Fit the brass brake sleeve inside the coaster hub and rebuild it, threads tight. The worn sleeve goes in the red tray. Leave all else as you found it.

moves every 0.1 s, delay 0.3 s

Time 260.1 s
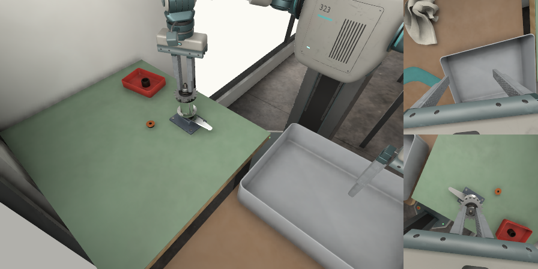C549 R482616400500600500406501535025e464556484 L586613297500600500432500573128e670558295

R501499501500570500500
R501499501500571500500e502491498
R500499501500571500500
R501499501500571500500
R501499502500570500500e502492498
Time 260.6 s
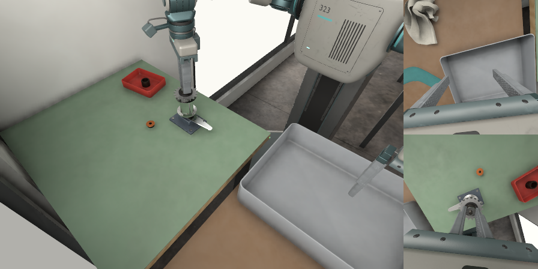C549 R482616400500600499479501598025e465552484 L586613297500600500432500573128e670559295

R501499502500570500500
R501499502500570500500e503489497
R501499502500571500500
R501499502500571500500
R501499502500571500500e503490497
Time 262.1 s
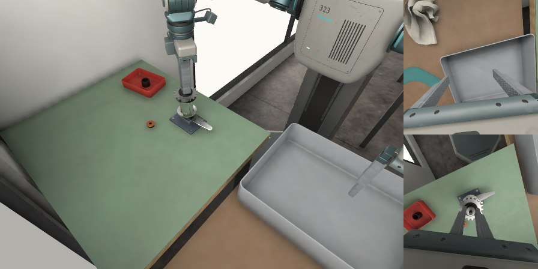C549 R482617400500600500519500402025e469539484 L586613297500600500432500573128e670559295

R501499501500543500500
hold
hold
hold
hold
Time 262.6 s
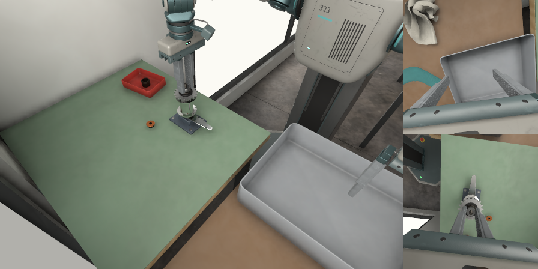C549 R482617400500600500432500427025e471533483 L586613297500600500432500573128e670559295

R501499501500500500510
hold
hold
hold
R500499501500491500500
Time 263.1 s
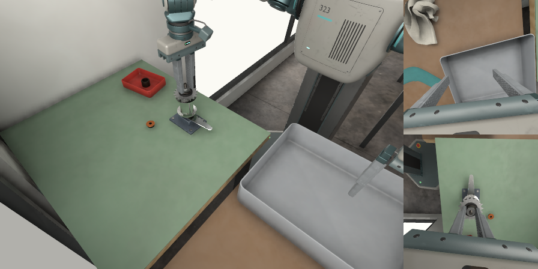C549 R482617400500600500425500434035e471533483 L586613297500600500432500573128e670559295

R500499502500468500500
R501499502500446500500
R501500501500432500500e494514499
R501500501500428500500
R500500501500426500500
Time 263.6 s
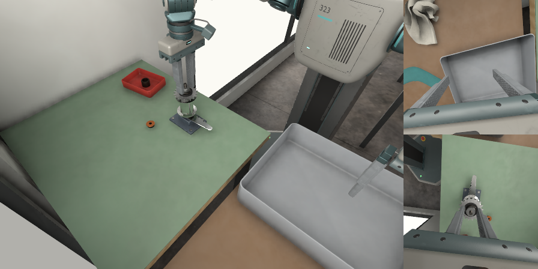C549 R482616400500600500433500426035e471534483 L586613297500600500432500573128e670559295

R500499501500426500500e495514499
R500499501500426499500
R500499501500427499500
R501500501500427500500e496512499
R500500502499427500500
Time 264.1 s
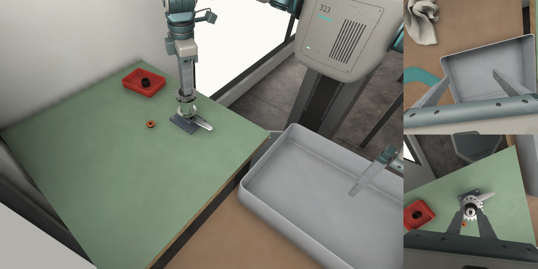C549 R482617400500600501542501409035e468540483 L586613297500600500432500573128e670558295

R501499501500426500500
R500499501500427500500e497511498
R500499501500428500500
R500500501500429500500
R501499501500430500500e498509498
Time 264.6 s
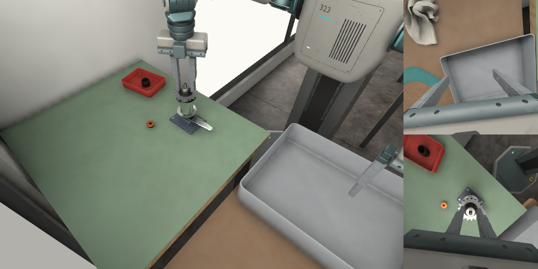C549 R482616400500600501600500495035e466545484 L586613297500600500432500573128e670558295

R501500501500430500500
R501499501500430500500
R501499501500430500500e498509498
R500499501500430500500
R500499501500430500500
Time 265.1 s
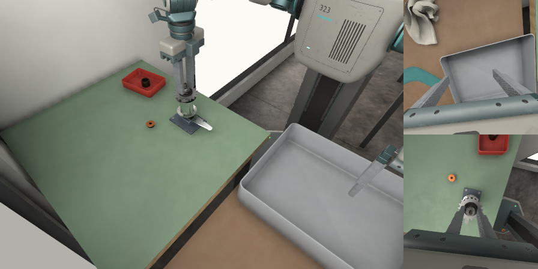C549 R482617400499600500553500585035e466549484 L586613297500600500432500573128e670559295

R500499501500430500500e498509498
R501500501500430500500
R501499501500430500500
R501499501500431500500e499507496
R500499501500445500500
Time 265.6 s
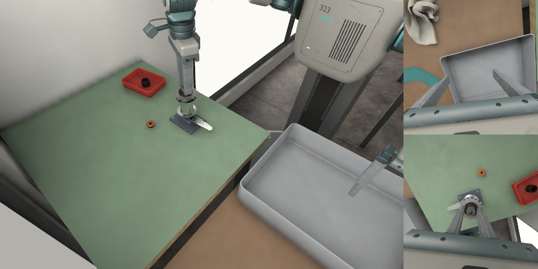C549 R482617400500600499453500588035e465553484 L586613297500600500432500573128e670559295

R500499501500466500465
hold
R501500501500496500500
hold
hold
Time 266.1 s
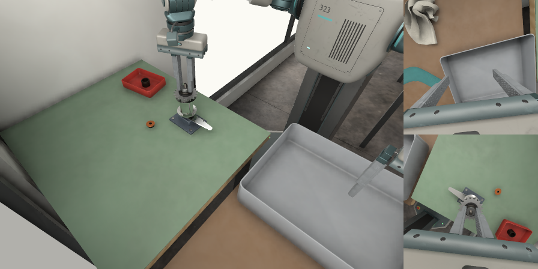C549 R482616400500600499404500530026e464556484 L586613297500600500432500573128e670559295

R501500501500517500500
R501500501500539500500
R501500501500559500500
R501500501500568500500e502491498
R501500501500570500500
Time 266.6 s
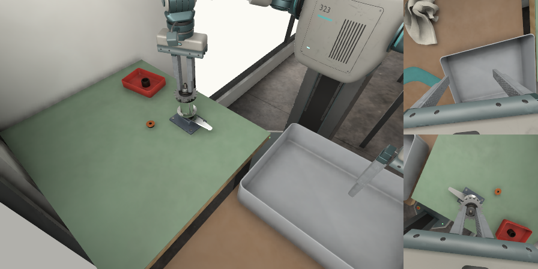C549 R482616400500600499406500535025e464556483 L586613297500600500432500573128e670558295

R501500501500570500500
R501500501500570500500
R501500501500571500500e502491498
R501500501500571500500
R501500501500571500500
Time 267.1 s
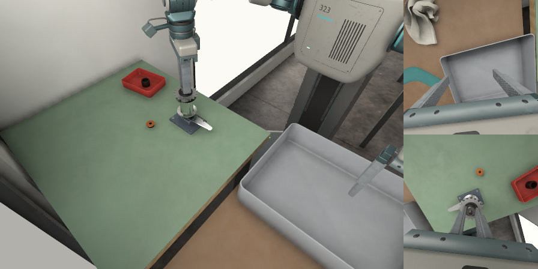C549 R482616400500600499479500598025e465553484 L586613297500600500432500573128e670559295

R501500501500570500500e502492498
R501500501500570500500
R501500501500570500500
R501500501500571500500e503489497
R501500501500571500500
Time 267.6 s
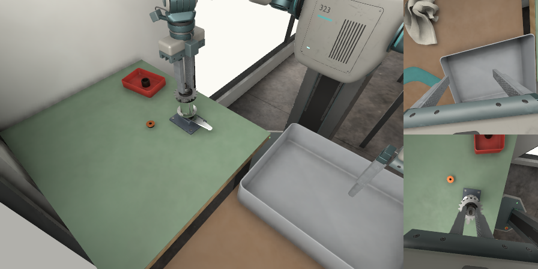C549 R482617400499600500567500574025e466549484 L586613297500600500432500573128e670559295

R501500501500571500500
R501500501500570500500
R501500501500570500500e503490498
R501500501500570500500
R501500501500572500500
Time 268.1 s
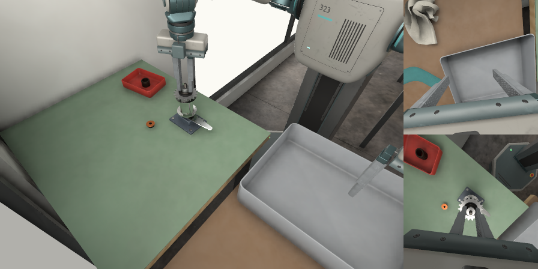C549 R482617400500600501595501468025e467544484 L586613297500600500432500573128e670558295

R501500501500573500500e504489499
R501500501500574500500
R501500501500574500500
R501500501500574500500e505486498
R501500501500572500500
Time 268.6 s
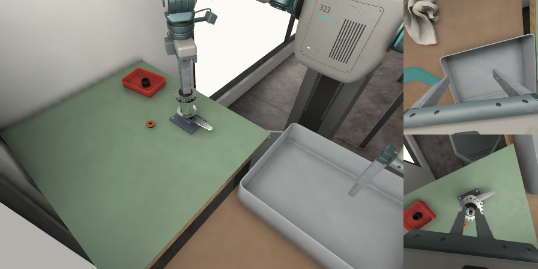C549 R482617400500600501518501402025e468540483 L586613297500600500432500573128e670559295

R501500501500554500500
R501500501500530500500
hold
hold
hold
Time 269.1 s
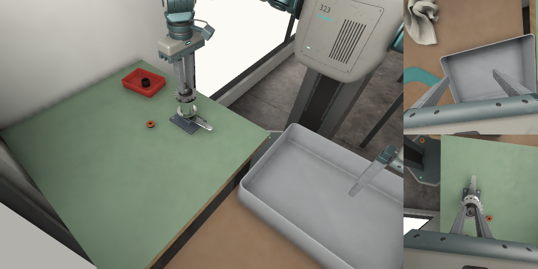C549 R482617400501600500428500431025e470534483 L586613297500600500432500573128e670558295

R501500501500500500510
hold
R500499501500498500500
R500499502500480500500
R500499502499456500500
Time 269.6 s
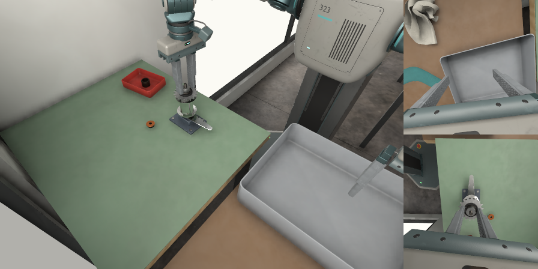C549 R482617400501600500425501434035e471533483 L586613297500600500432500573128e670558295

R500499502499437500500e495513500
R500499501499429500500
R501499501500427500500
R501499501500426500500e495514498
R500499501500426500500
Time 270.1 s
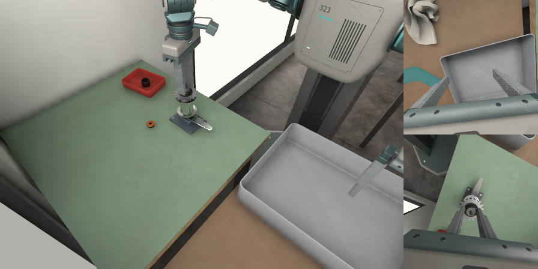C549 R482617400501600500466500406035e469536484 L586613297500600500432500573128e670558295

R500499501500427500500
R500500501500427500500e496512498
R500500501499427500500
R501499501499426500500
R501499501500426500500e497511499
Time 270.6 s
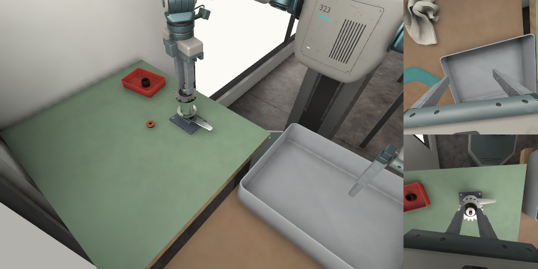C549 R482617400500600501568500427035e468542483 L586613297500600500432500573128e670558295

R500499501500427500500
R500500501500429500500
R500499501500430500500e497511499
R501499501500430500500
R501499501500430500500e498508498
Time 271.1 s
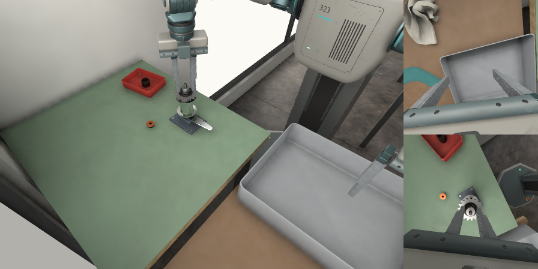C549 R482617400500600500596500527035e466546484 L586613297500600500432500573128e670559295

R501500501500430500500
R500500501500430500500
R500499501500430500500e498509498
R500499501500430500500
R501499501500430500500
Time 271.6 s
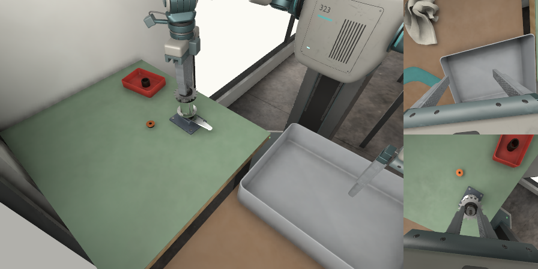C549 R482617400499600500525500597035e465551484 L586613297500600500432500573128e670558295

R501500501500430500500e499507497
R501499501500430500500
R500499501500436500500
R500499501500456500500
R500499502500476500465
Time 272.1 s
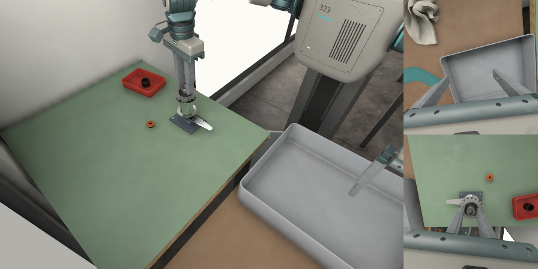C549 R482617400500600500428500570035e464555484 L586613297500600500432500573128e670558295

hold
R501499501
hold
R501499501500507500500
R501499501500528500500
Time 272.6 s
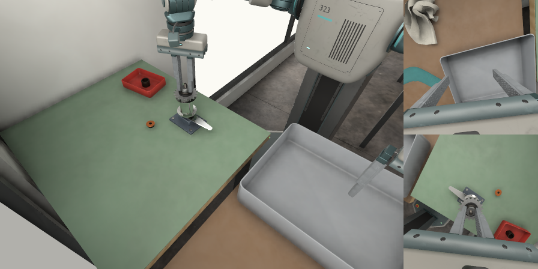C549 R482617400500600500403500526026e464556483 L586613297500600500432500573128e670559295

R501499501500550500500e501494499
R501499501500565500500
R501499501500569500500e502490499
R501499501500570500500
R501499501500570500500
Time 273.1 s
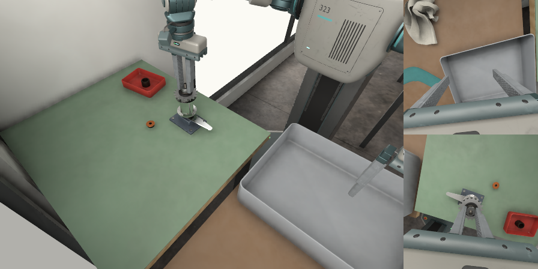C549 R482617400500600500419500559025e464556484 L586613297500600500432500573128e670559295

R501499501500571500500e502491498
R501499501500571500500
R501499501500571500500
R501499502500570500500e502492497
R501499502500570500500
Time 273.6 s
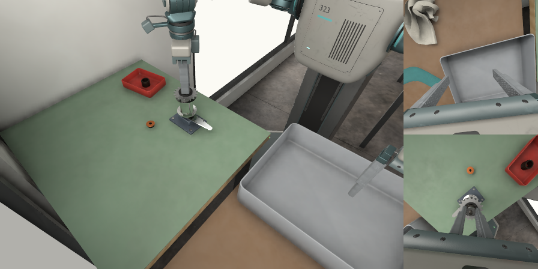C549 R482617400500600500510500599025e465552484 L586613297500600500432500573128e670559295

R501499502500570500500e503489497
R501499502500571500500
R501499502500571500500
R501499502500571500500e503490497
R501499502500570500500
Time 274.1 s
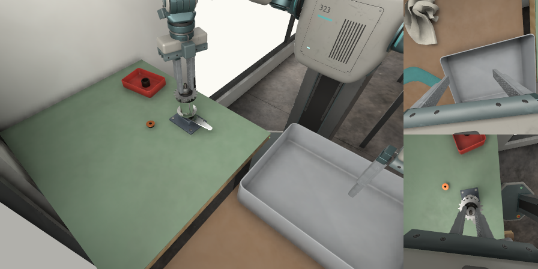C549 R482617400499600500587501550025e466548484 L586613297500600500432500573128e670558295

R501499502500570500500
R501499502500570500500e503490497
R501499502500571500500
R501499501500572500500e504487497
R501499501500574500500
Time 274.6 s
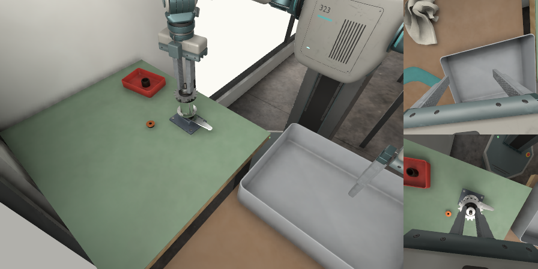C549 R482617400500600500581500441025e467544484 L586613297500600500432500573128e670559295

R501499501500575500500
R500499501500575500500e505487497
R500499501500575500500
R500499502500567500500
R500499502500544500500
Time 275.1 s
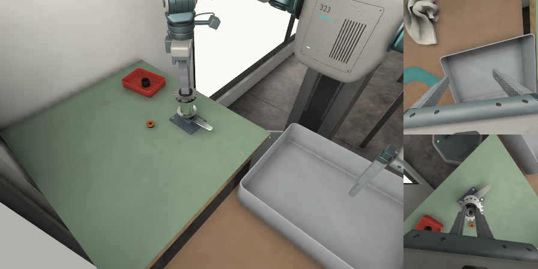C549 R482617400500600500498500400025e469538484 L586613297500600500432500573128e670558295

hold
hold
hold
hold
R501499501500509500500
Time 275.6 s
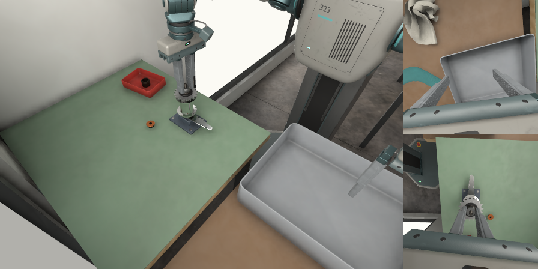C549 R482617400500600500426500433026e470534484 L586613297500600500432500573128e670558295

R501499501500515500500
R501499501500515500500
hold
hold
hold
R501499502500508500500e502496498
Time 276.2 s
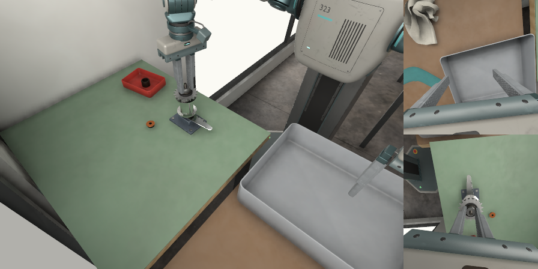C549 R482617400500600500418500443026e470534483 L586613297500600500432500573128e670558295

R501499502500514500500
R501499502500514500500
hold
hold
hold
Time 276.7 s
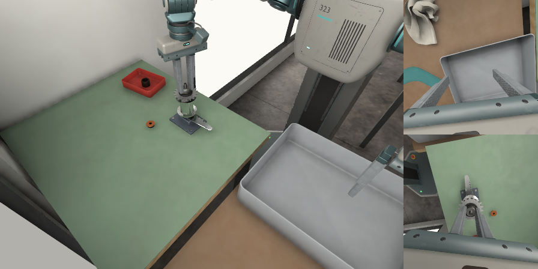C549 R482617400500600500413500451025e471532483 L586613297500600500432500573128e670559295

R501499502500502499515
hold
hold
hold
R500497500500499500516
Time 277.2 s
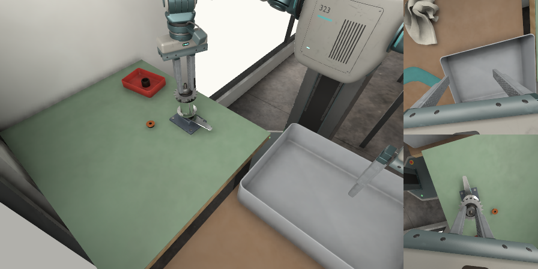C549 R482617400500600500410500456026e471532483 L586613297500600500432500573128e670559295

R500485501500489500500
R500470501500477501500
R497459501500461500500
R491458499500450500500
R477472497500445500500e491522497
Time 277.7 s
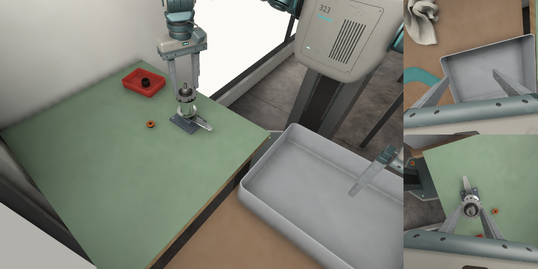C549 R482617400501600500410501456056e471532483 L586613297500600500432500573128e670559295

R464490495500444500500e484541493
R454510494500444500500e482549491
R451527494500443500500e485547489
R452540494500443500500e488545489
R456554495500442501500e490544489
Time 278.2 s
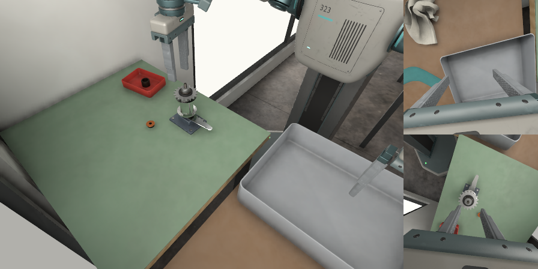C549 R476602399501600500461500408056e470536484 L586613297500600500432500573128e670559295

R460565495499442501500e492542491
R468574496499448501500
R477577497499458501500
R487569499499473501500
R494555500
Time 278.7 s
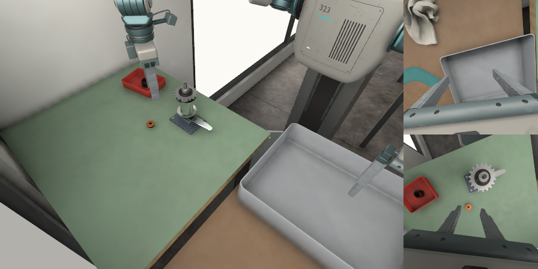C549 R456619396501600501544500410056e464555480 L586613297500600500432500573128e670558295

R498533500
hold
hold
hold
hold
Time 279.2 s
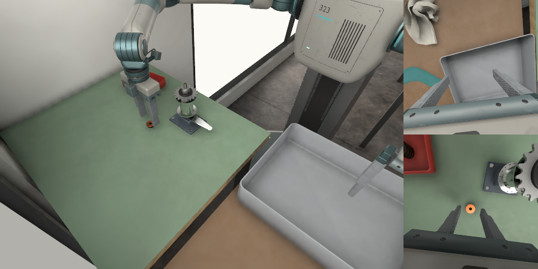C549 R449646395501600501575500434056e463569478 L585613297500600500432500573128e670558295

R501505501
R501510501
R501511502
R500507501
R500502501
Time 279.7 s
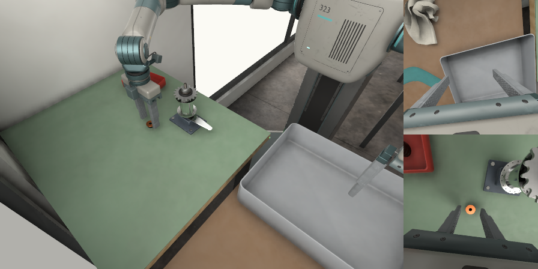C549 R449648394500600500575500434056e463570478 L586613297500600500432500573128e670558295

hold
hold
R501499501500500500460
R501499501500500500460
R501499501500500500462
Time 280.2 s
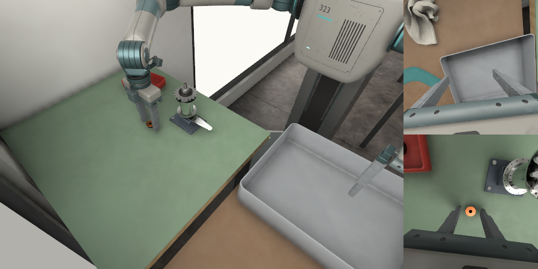C549 R449651395500600500575500434056e463571478 L586613297500600500432500573128e670559295

hold
hold
R500499501
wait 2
R501486501500495500500
R501471501500490500500
R504450501500482500500
R509438502500476500500
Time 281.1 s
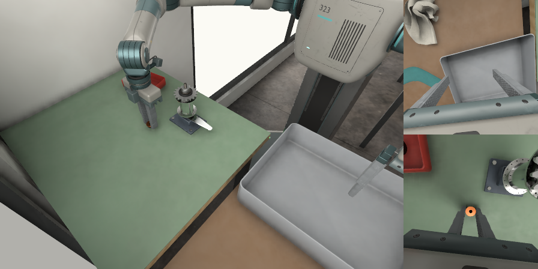C549 R449651395500600500575500434030e463571478 L586613297500600500432500573128e670559295

R515430504500468500500e503468502
R522429505500464500500e504466502
R531433506501461500500e505467503
R540438507501461500500
R550447509501463499500
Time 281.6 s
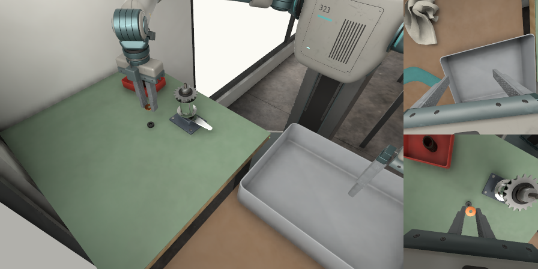C549 R452628395500600500592500462030e463562480 L586613297500600500432500573128e670558295

R556459510500467499500
R555479510500474499500
R548498509500482499500
R532515507501490499500
R517522504
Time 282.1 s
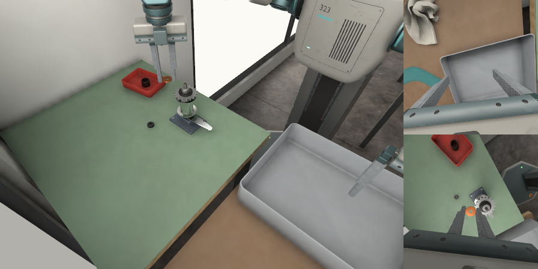C549 R471605398499600500599501516030e465550482 L586613297500600500432500573128e670558295

R506518502
hold
hold
hold
R501499501
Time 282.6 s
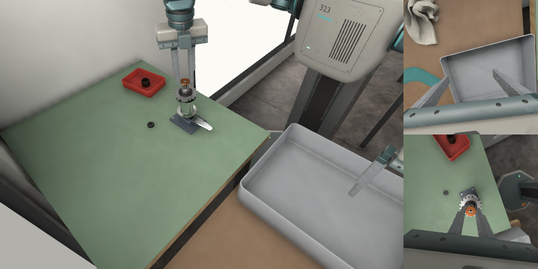C549 R482610400500600501596500528030e465552483 L586613297500600500432500573128e670558295

R501500501
R500503501
R500507501
R500512501
R501514501e499505500
R501510502
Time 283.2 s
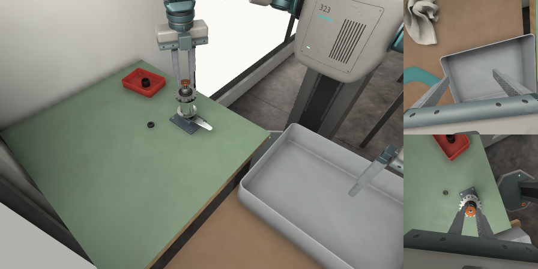C549 R482611400500600501596500528030e465552483 L586613297500600500432500573128e670558295

R501505502
hold
hold
R500500501500500500514
hold
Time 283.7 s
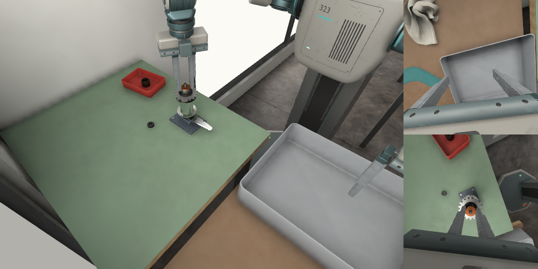C549 R482615400500600501596500528030e464554483 L586613297500600500432500573128e670559295

hold
R501499501
R501492501499497500508
R501478501499490500500
R497466500500479500500
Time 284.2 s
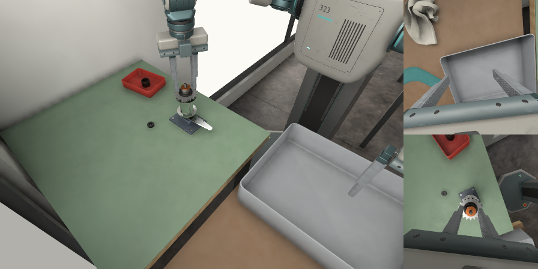C549 R482615400500600501596500528044e464554483 L586613297500600500432500573128e670559295

R491460499500466500500
R479470498500456500500
R465489495500450500500
R453508494500448500500e497514494
R449528493500446500500e496521493
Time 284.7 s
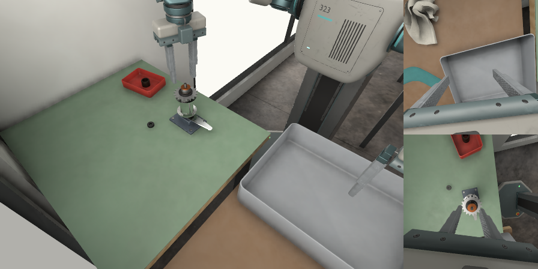C549 R480605400500600500585500553052e465551483 L586613297500600500432500573128e670559295

R450540493500445501500e496525493
R455555494500446501500e495534492
R461564495500448501500e496536493
R470572497499457501500
R478575498499468501500
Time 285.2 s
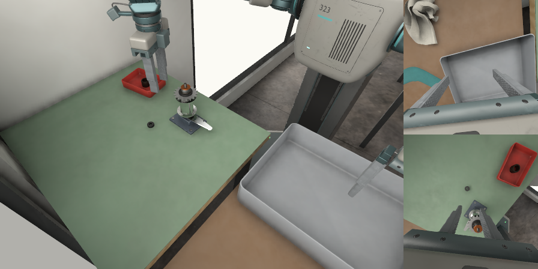C549 R460612396501600500522500597052e464556481 L586613297500600500432500573128e670559295

R487566499499481501500
R494553500
R498532500
R500515501
hold
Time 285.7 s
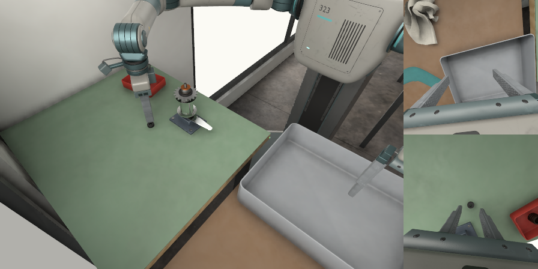C549 R449642395501600500471500596052e463572479 L585613297500600500432500573128e670559295

R501500501
hold
hold
R500503500
R500508500
R500510500
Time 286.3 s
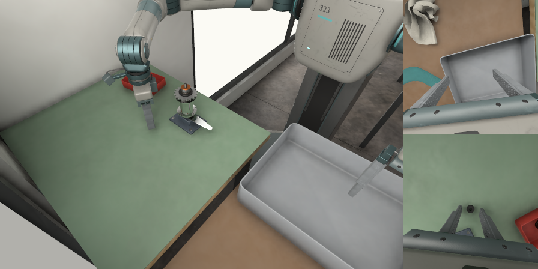C549 R449648395500600500470500595052e463576479 L586613297500600500432500573128e670559295

R501508501
R501505501
hold
hold
R500500501500500500460
